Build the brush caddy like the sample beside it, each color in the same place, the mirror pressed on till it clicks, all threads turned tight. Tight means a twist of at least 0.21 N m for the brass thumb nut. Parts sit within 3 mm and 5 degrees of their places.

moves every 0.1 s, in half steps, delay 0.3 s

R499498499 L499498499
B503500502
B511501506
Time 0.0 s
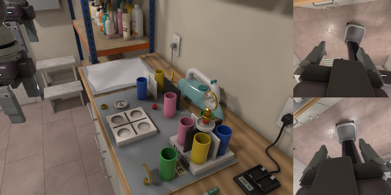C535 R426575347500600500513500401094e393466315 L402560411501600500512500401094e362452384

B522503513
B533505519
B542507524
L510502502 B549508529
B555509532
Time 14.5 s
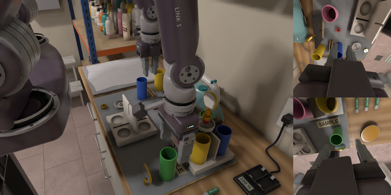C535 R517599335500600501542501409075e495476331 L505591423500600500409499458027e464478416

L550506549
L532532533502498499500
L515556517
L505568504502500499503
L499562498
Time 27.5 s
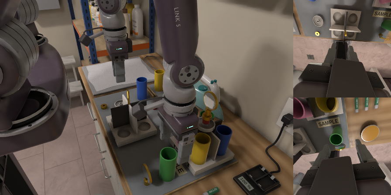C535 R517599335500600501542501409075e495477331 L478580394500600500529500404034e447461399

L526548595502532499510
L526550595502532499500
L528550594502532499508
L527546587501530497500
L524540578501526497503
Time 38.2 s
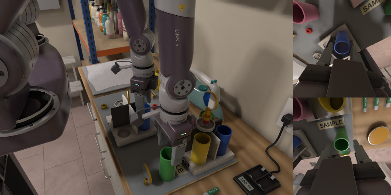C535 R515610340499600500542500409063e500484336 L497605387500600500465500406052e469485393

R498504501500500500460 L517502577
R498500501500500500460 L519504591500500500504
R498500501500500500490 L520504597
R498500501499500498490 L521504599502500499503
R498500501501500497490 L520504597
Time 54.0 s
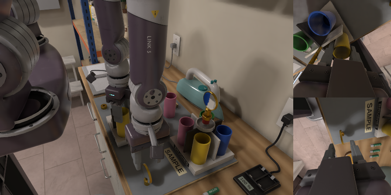C535 R500610333500600500592500539046e492484332 L479610378500600500465500406047e465485384

L496498502500500500500
hold
hold
hold
hold
L496498502
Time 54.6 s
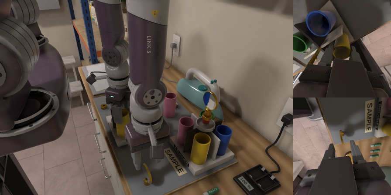C535 R500610333500600500592500539046e492484332 L479611378500600500465500406047e465486384

hold
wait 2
L496502502
L496506502
hold
L497502499500500500510
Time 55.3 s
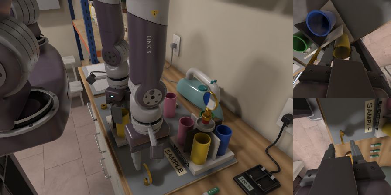C535 R500610333500600500592500539046e492484332 L479611378500600500465500406047e465485384

L497500499500500500505
hold
hold
L496498502
L496490502
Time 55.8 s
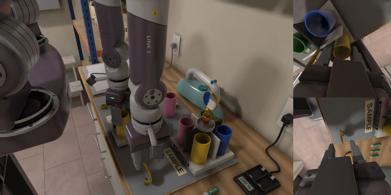C535 R500610333500600500592500539046e492484332 L479612378500600500465500406051e466487384

L498480501
L498472501
L496464502
L496448502
L496428502501500502503
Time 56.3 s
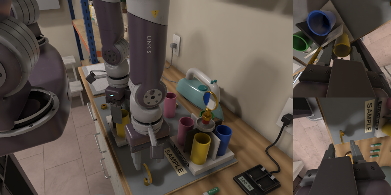C535 R500610333500600500592500539046e492484332 L479609378500600500465500406052e465485384

L498410501
L500400500
L508414507500500500500
L517440516500500500504
L537478528
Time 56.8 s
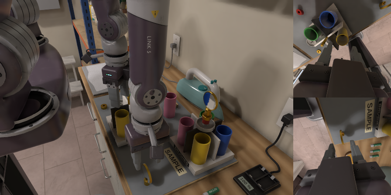C535 R500610333499600500592501539046e492484332 L479590378500600500465500406055e454471388

L554510540500500500504
L567532549
L575546554500500500504
L576550556
L576550558501500497504
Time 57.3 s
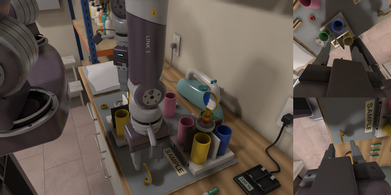C535 R500610333500600500592500539046e492484332 L489582385500600500465500406063e451466394

L576550558
L576550556501500497503
L569548552
L562542547
L545530535
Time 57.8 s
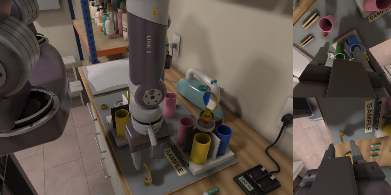C535 R500610333500600500592500539046e492484332 L511596400499600499465499406074e467482403

L527518522
L512508510
hold
hold
hold
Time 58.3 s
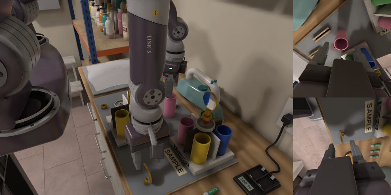C535 R500610333500600500592500539046e492484332 L524604410499600499465499406074e476496409

L496518502500500500488
L495540503
L495544503
L496538502
L496524502
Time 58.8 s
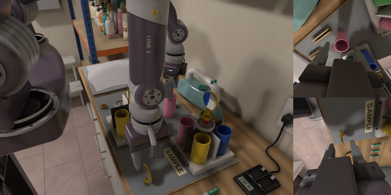C535 R500610333500600500592500539046e492484332 L524608410500600500465500406061e477498409

L496512500
L497504499
hold
hold
L498498501500500500460
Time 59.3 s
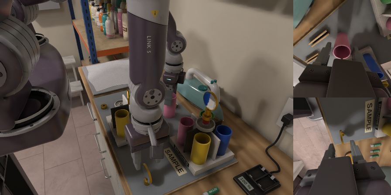C535 R500610333500600500592500539046e492484332 L523615410500600500465500406062e479505410

L498498501500500500460
L498498501500500500460
L496498502500500500490
L496498502502500499490
L497498499502500499490
hold
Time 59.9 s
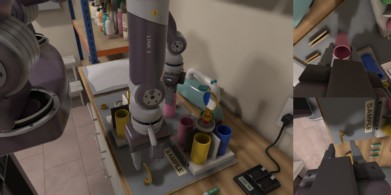C535 R500610333500600500592500539046e492484332 L524615410500600500465500406047e479505409

hold
hold
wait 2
L498484501
L498466501
L496446502
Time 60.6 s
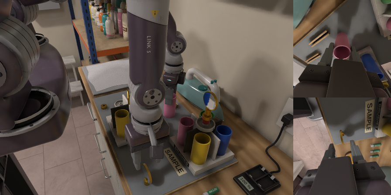C535 R500610333500600500592500539046e492484332 L524615410500600501465500406047e479505409

L494428501
L487412497
L476404492498500501500
L459406490
L442414487
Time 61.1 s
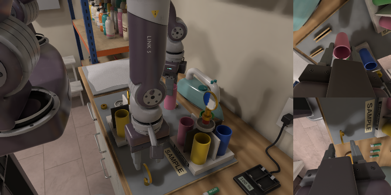C535 R500610333499600500592500539046e492484332 L523602410500600501465501406047e476496409

L427426481
L417438477
L409446476
L407452476
L406454474
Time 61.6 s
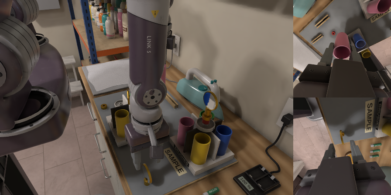C535 R500610333499600500592501539046e492484332 L509580406501600500465500406047e462475407

L407456476
L408470477
L412490477
L430520482
L451546487
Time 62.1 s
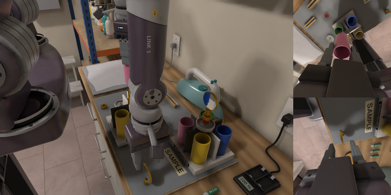C535 R500610333499600500592500539046e492484332 L484567400501600500465500406047e441459404

L471566492
L485578497500502500500
L493580499
L497580499
L497578499
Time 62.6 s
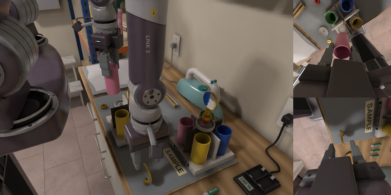C535 R500610333500600500592500539046e492484332 L470578396500600500465500406047e438458401

L497572499
L496554502
L496536502
L497518499
hold
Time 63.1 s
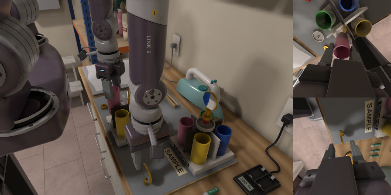C535 R500610333500600500592500539046e492484332 L470600396499600500464500407047e456473398

hold
hold
L500516504
L504532507498500501500
L503526505
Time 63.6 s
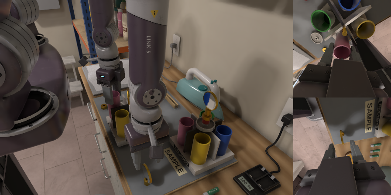C535 R500610333500600500592500539046e492484332 L470604396500600500464500407047e460478398

L499512503
L498508501
L496508500
hold
hold
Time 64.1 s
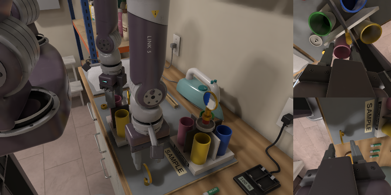C535 R500610333500600500592500539046e492484332 L471610397500600500464500407047e464483398

hold
L498502501
L497506499
hold
L498502501500500500510
L496500502500500500505
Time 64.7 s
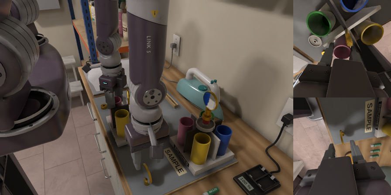C535 R500610333500600500592500539046e492484332 L471611397500600499464499407047e466484398

hold
hold
L498498501
L498490501
L497480499
L497472499
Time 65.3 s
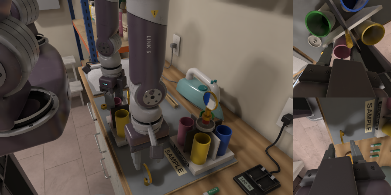C535 R500610333500600500592500539046e492484332 L471612397499600499464499407052e466485398

L498468501500500500503
L497466508500502500500
L497468517500504500505
L498486535500508500500
L496504554500514500508
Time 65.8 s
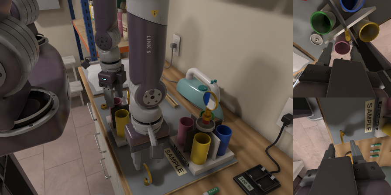C535 R500610333500600500592500539046e492484332 L471606397500600500464500407055e464480398

L497516573500518500500
L499524586500520500510
L499536586500522500500
L499544577502522499500
L500556556502516499500
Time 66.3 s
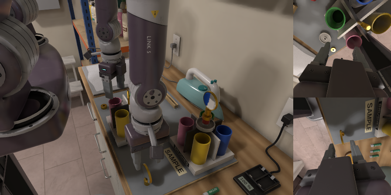C535 R500610333500600500592500539046e492484332 L471604409500600499455499411068e463478409

L500562531502508499500
L500554513502504499500
L500540504502502499503
L500520500
L500504500
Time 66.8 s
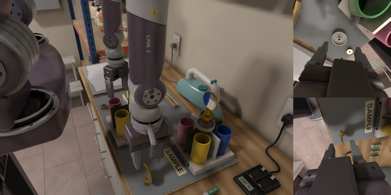C535 R500610333500600500592500539046e492484332 L470619426499600499441499419078e464492425

hold
hold
hold
hold
L499518503502502499491
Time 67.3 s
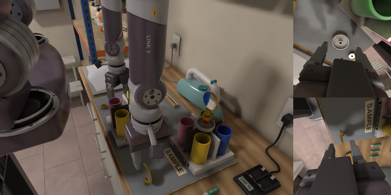C535 R500610333500600500592500539046e492484332 L471624427500600500440500420081e463498425

L501538506
L500542504
L501536502
L500522500
L497510499
hold
